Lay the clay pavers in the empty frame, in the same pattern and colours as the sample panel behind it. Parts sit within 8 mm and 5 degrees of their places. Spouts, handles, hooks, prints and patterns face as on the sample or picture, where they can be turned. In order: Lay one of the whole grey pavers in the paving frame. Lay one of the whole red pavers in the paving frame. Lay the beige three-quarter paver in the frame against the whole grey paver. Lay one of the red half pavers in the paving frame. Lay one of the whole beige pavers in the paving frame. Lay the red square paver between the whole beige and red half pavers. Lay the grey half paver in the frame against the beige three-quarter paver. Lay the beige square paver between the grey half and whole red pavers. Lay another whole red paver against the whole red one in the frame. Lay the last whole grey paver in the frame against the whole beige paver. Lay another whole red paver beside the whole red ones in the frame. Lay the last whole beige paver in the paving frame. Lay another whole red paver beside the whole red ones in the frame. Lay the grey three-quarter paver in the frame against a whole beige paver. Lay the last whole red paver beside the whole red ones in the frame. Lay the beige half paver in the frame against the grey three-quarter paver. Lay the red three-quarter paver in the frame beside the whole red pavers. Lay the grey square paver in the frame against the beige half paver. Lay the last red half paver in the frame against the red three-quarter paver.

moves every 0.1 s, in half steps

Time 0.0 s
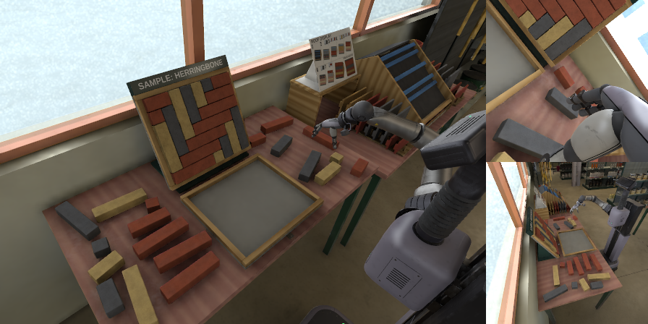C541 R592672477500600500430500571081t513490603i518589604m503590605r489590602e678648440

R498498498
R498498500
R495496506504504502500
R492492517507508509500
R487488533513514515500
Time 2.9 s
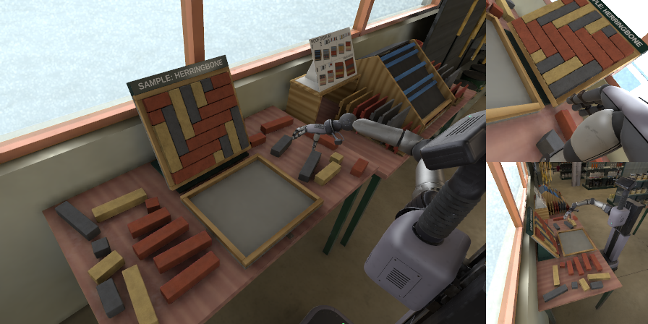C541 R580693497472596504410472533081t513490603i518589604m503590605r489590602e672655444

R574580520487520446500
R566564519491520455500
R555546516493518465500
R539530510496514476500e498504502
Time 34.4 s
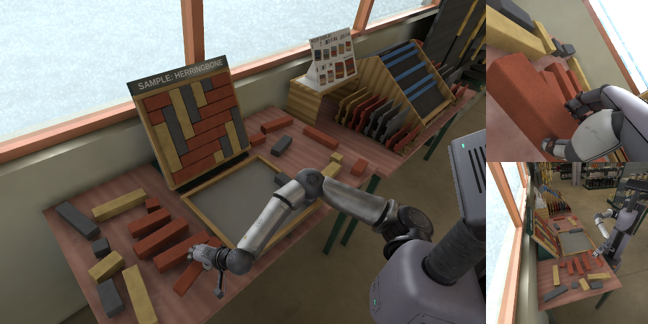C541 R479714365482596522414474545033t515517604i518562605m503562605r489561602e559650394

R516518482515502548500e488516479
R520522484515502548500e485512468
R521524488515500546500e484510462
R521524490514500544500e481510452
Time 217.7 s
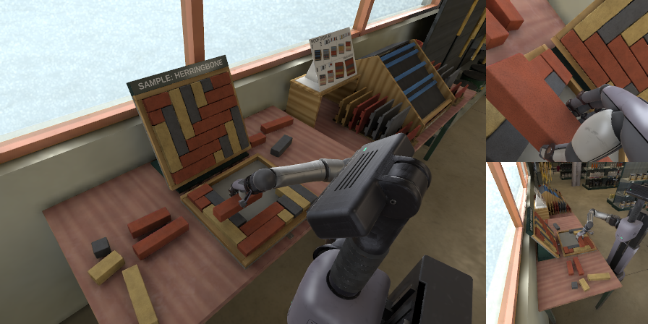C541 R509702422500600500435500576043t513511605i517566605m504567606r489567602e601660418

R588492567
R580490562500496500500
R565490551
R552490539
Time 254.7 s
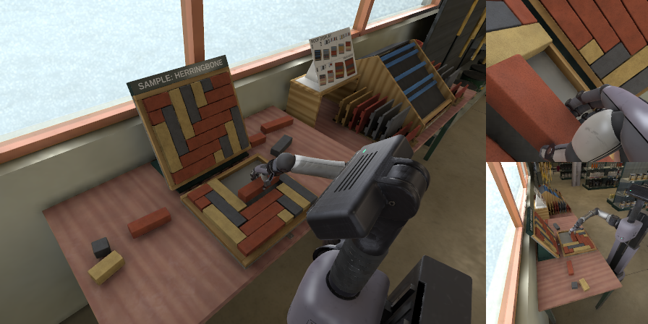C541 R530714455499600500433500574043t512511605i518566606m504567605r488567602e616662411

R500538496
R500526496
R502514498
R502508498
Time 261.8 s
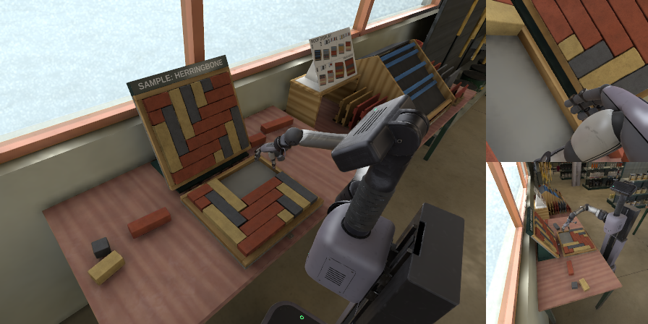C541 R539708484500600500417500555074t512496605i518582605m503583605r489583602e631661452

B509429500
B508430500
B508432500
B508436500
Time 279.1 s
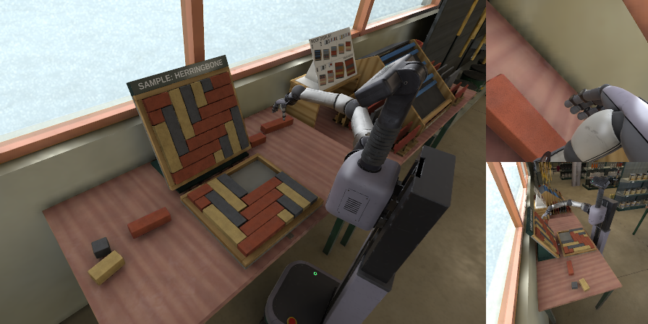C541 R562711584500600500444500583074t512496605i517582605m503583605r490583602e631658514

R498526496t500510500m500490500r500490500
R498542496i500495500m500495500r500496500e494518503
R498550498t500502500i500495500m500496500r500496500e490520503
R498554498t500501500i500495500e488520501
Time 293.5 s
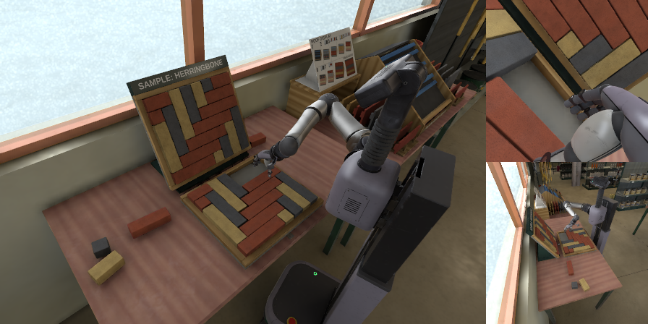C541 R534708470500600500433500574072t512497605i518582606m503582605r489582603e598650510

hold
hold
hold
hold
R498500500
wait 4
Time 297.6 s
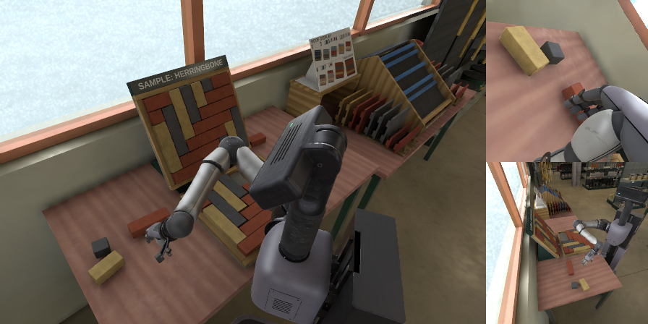C541 R445708375500600500416500555072t512497605i518582606m503582605r489582603e501650429

R374500471e432506435
R363502468500506500500e429514426
R359502468500506502500
R365506468500506502500
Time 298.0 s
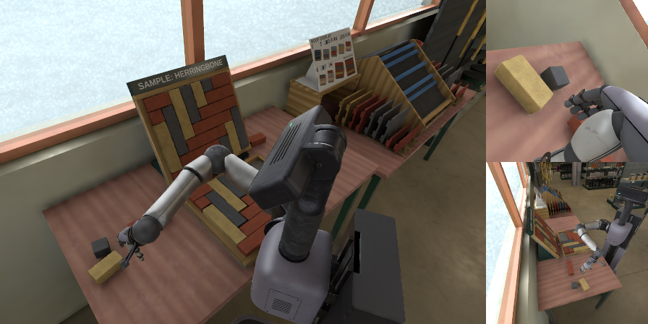C541 R423708371501600500418501558072t512497605i518582606m503582605r489582603e490651418

R376510471
R396512475500504502500
R418512480e462524434
R443510486
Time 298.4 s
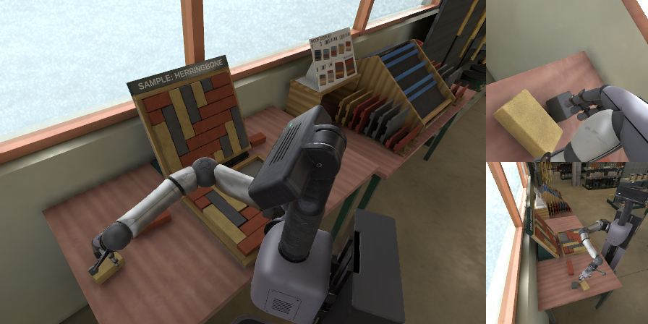C541 R407710367501600500420501560072t512497605i518582606m503582605r489582603e482654406

R465506490
R482504496
hold
hold
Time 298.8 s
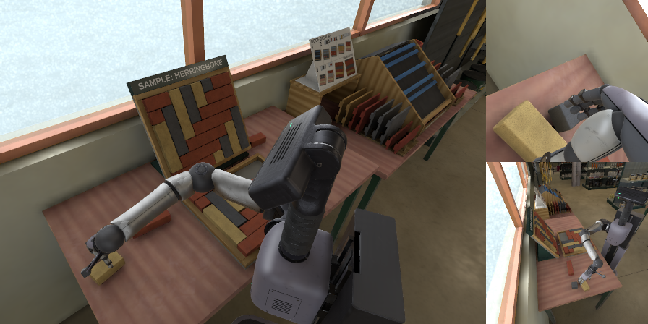C541 R404711367500600500420500560072t512497605i518582606m503582605r489582603e480656402

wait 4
R502496498
hold
hold
R502510498500502500500t500505500i500492500m500495500r500493500
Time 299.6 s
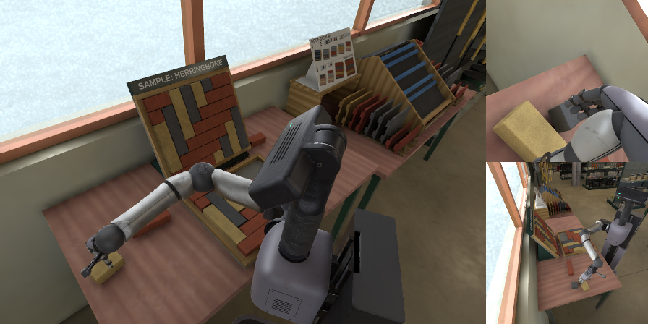C541 R404711367500600500420500560072t512497605i518582606m503582605r489581603e480656402

R502526498i500490500r500491500
R502542498i500497500m500495500r500496500
R502552498t500504500i500497500m500495500r500497500
R502550500t500504500m500495500
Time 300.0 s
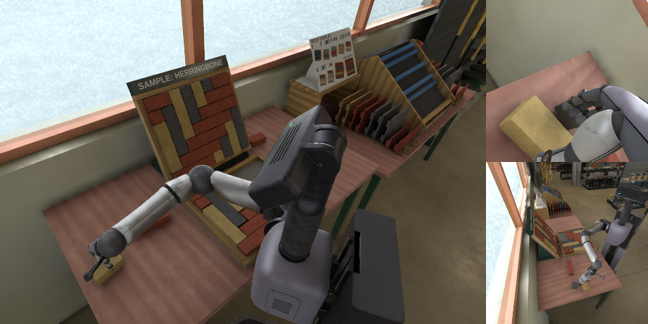C541 R404717367500600500420500560059t513503605i518574606m503575605r489575603e480658402

R502544500t500502500i500499500m500499500
R502532500t501512500i500494500m500497500
R502524498t500504500i500499500m500499500
R502512498t501515499i500492500m500494500
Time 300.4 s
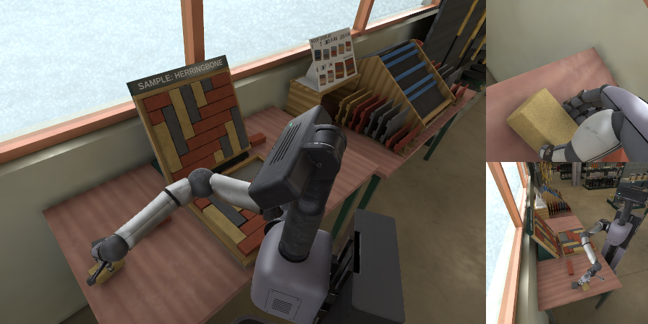C541 R404722367500600500420500560049t513510605i518570606m503573605r489573603e480660401

Rt500496500i500502500m500499500
Rt500494500m500501500
Rt499492500
Rt500496500
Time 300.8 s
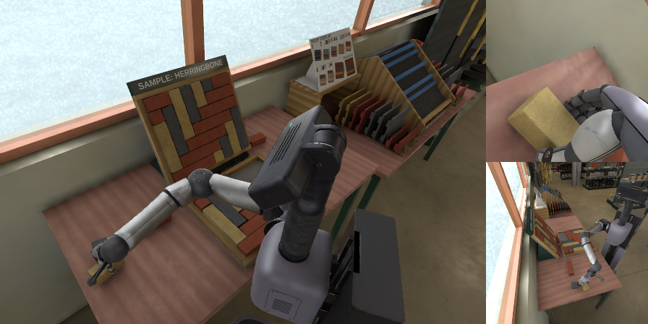C541 R404723367500600500420500560054t513505605i518572606m503572605r489573603e480661401

Rt500500499
Rt500503500i500498500m500496500r500497500
Rt500504500i500497500m500495500r500496500
Rt500505500m500495500r500496500
Rt500505500i500497500m500499500r500495500
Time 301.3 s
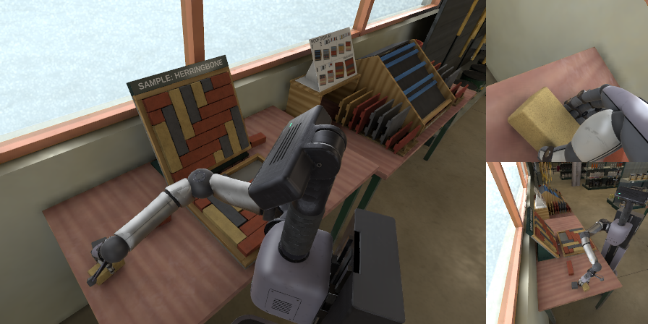C541 R404723367500600500420500560047t513509605i518570606m503569605r489570603e480661401

Rt500504500i500496500m500501500r500495500
Rt500499500m500501500r500495499
Rt500505500i500498500m500498500r500499499
Rt501518497i500492499m500494499r500498499
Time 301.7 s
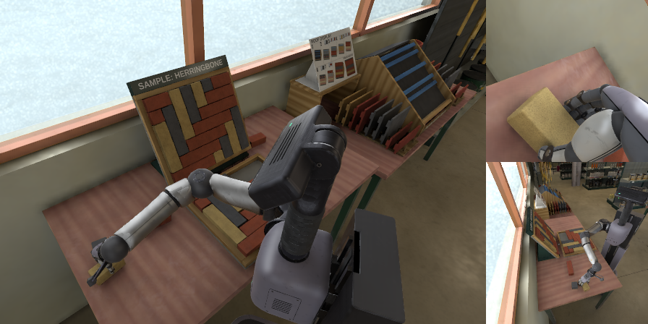C541 R404723367500600500420500560046t513510605i517568606m503569605r489567602e480661401

Rt502530493i500487497m500491498r500497500
Rt502530492i500485497m500491498
Rt502531492i500482497m500489498r501495500
R500494500
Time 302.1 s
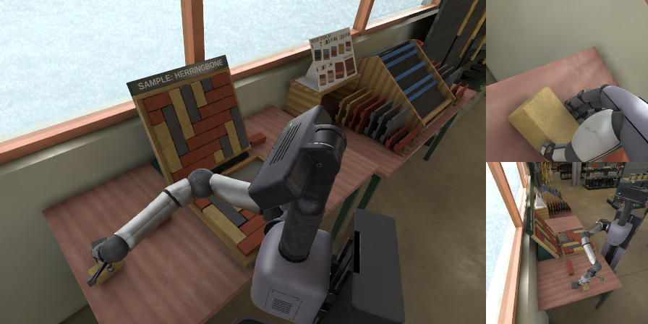C541 R404723367500600500420500560043t514512604i518568605m503568605r489568602e480661401

R500488498t501530492
R502480498r500495499e502494504
R502468498e501494506
R502450498
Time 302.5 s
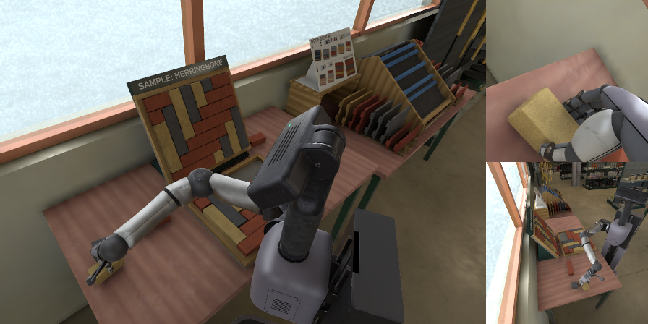C541 R404722367500600500420500560043t514512605i518567605m503567605r489567602e480660401

R502438500
R509422511502498500500
R518416522500492500500
R534416544502486500500
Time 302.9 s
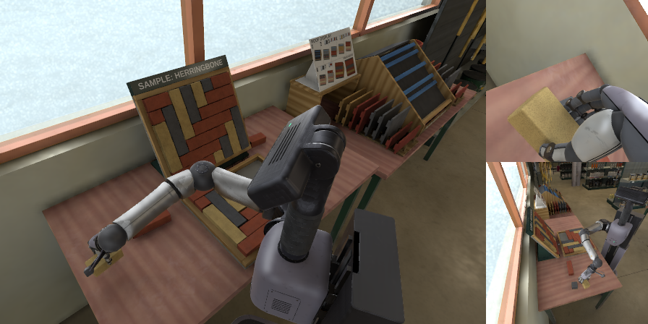C541 R405710369500600500419500559043t514512605i518567605m503567605r489567602e481655404

R550428565500478500500e553462588
R566444587500472500500e575476610
R578462602500468500500
R585476611500464500500
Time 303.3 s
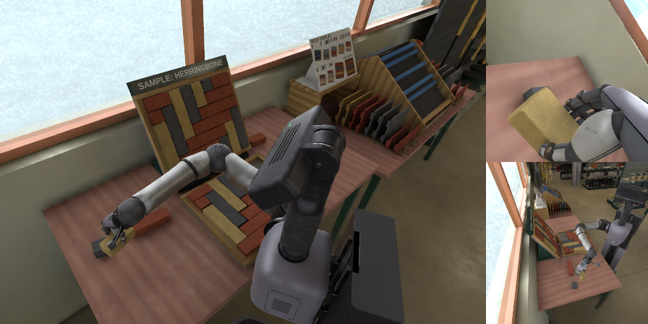C541 R415703382500600500411500546043t514512605i518567605m503567605r489567602e491651419

R591486614500462500500
R593492612500462500500e632512602
R595494610500462500500t500531491
R596494608500462500500
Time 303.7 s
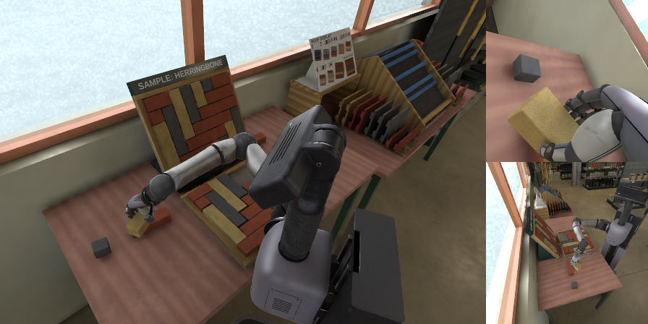C541 R427702398500600500404500529043t514512605i518567605m503567605r489567602e511651436

R598494608500462500500
R600494607500462500500
R602494605500462500500
R602494603500462500500
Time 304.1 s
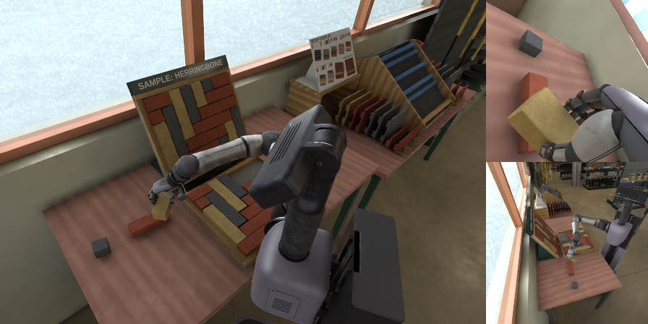C541 R444702417500600500400500506043t513512605i518567606m503567605r489567602e535654444

R602494603500462500500
R604494601502462500500
R607496599502462500500
R609494597502460500500
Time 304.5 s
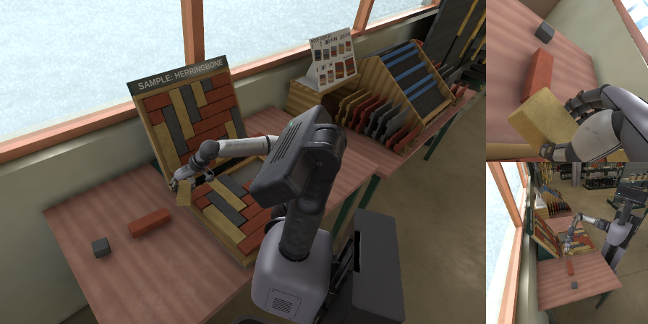C541 R461702434500600500401500486043t513512605i518567606m503567605r489567602e555659445

R609494595500460500500
R609494595500460500500
R611494594500460500500
R611494592502460500500
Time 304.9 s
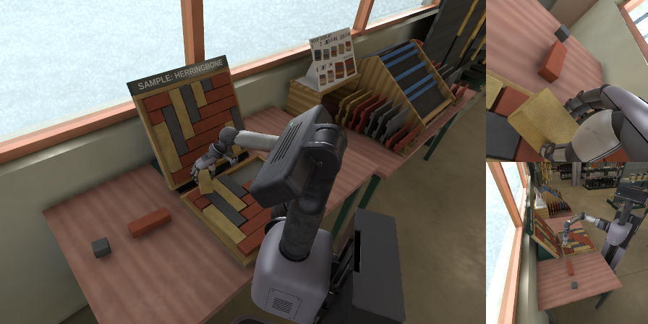C541 R476702447500600500405500469043t513512605i518567606m503567605r489567602e569663441

R613496590502460500500
R616494588502460500500
R616494584500462500500
R611494580500464498500
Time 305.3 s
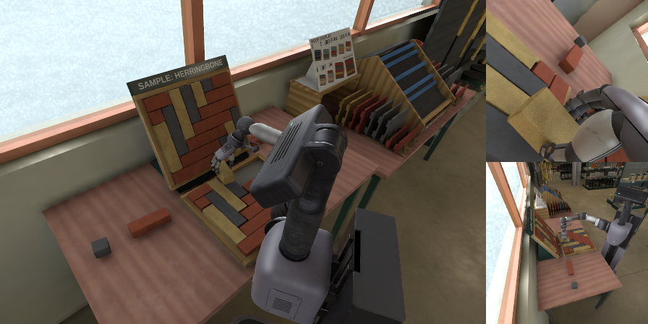C541 R496702463499600500415499447043t513512605i518567606m503567605r489567602e576666438

R603494571500466498500
R586494559502470498500
R570494545502476498500
R547496531502484498500
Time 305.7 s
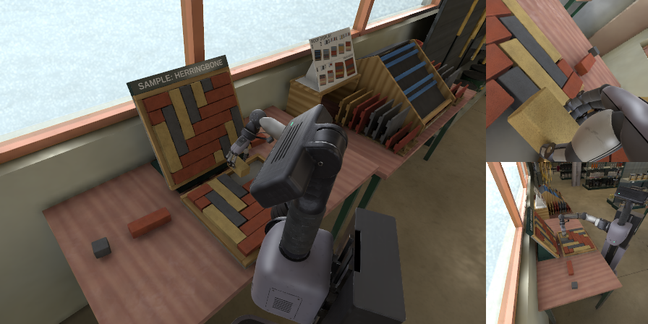C541 R509702472499600500424499435043t513512605i518567606m503567605r489567602e577666437

R528496517
R513496507
hold
R502494500500498500500
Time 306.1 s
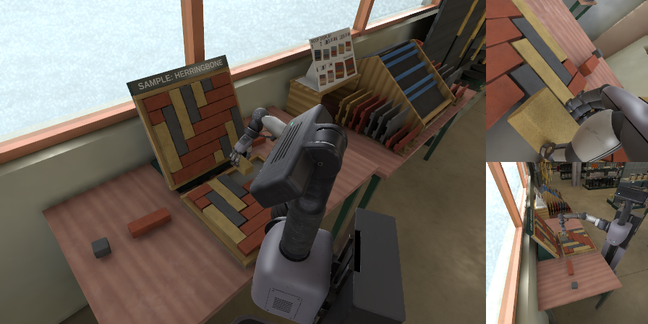C541 R512702474500600500426500433043t513512605i518567606m503567605r489567602e577666438

R500494498
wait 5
R496494496
hold
hold
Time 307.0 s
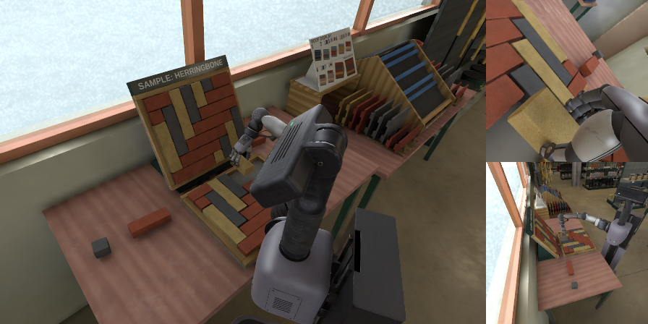C541 R512702474500600500426500433043t513512605i518567606m503567605r489567602e576666438

hold
hold
R500502498502498500500
R500514498502496500500
R500538498502494500500
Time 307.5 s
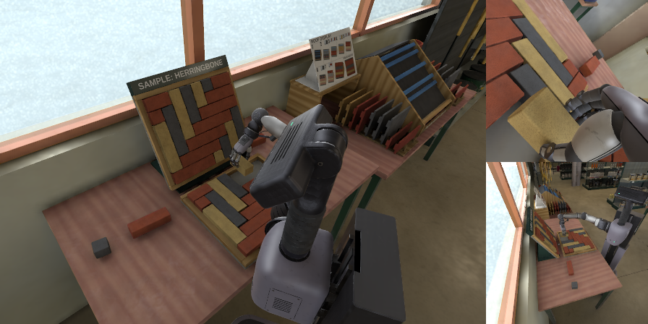C541 R512703474500600500427500432043t513512605i518567606m503567605r489567602e576666438

R500558498
R500568498
R500566496
R500554496t499531491i499483497r501496500
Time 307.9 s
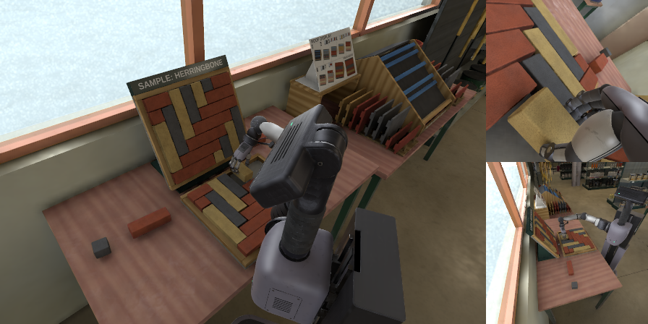C541 R512711474500600501428500431043t513512605i518567606m503567605r489567602e576666438

R500542496
R498528498
R498518500
R498510500
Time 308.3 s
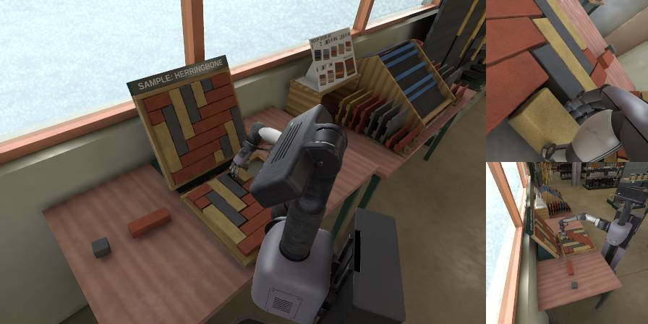C541 R512719474500600501428500431043t511512605i517567605m503567606r490568603e576667438

R498508498
hold
hold
hold
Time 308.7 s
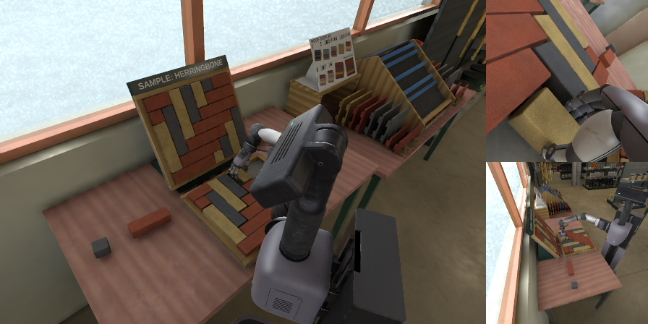C541 R512720474500600501428500431043t511512605i517567605m503567606r490568603e575667438

Rt502531491m501489497
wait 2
R500502500t501516497i500491499m500494499r500497500
R500504500t499500500i499500500m499500500r499500500
Rt500499500i500502500m500502500r500502500
Rt500498500i500503500m500503500r500503500
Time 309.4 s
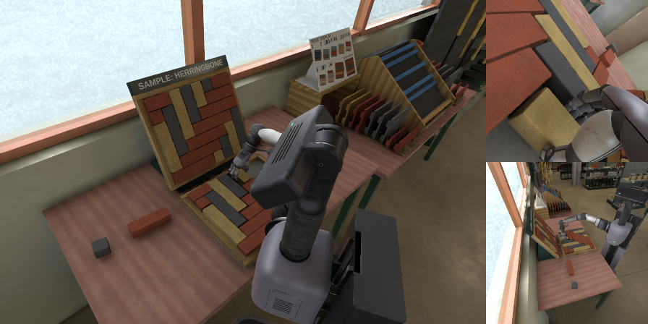C541 R512721474499600501428500431047t511510604i517569605m503569605r489569603e575666438

Rt500497500i500504500m500504500r501504500
R500498498498500502500t500493500i500506500m500506500r500506500
R500492498489502511500t501495500i500504500m500503500r500502500
R502486500477504524500t501498500i501500500
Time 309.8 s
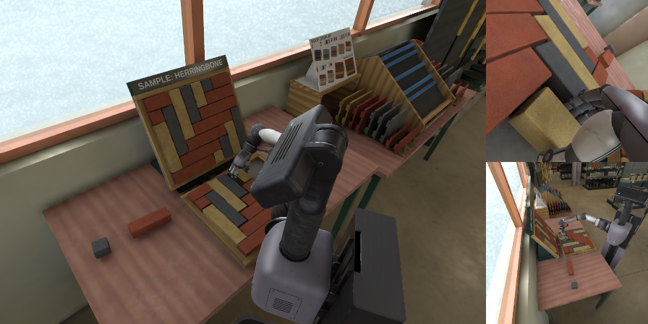C541 R512721474498600499428498431056t511505605i517574606m503573605r490574603e575667438

R502482502469504533500t501501500
R502482502466504535500m500499500
R494486495473504529500
R487490489482502518500t500501500
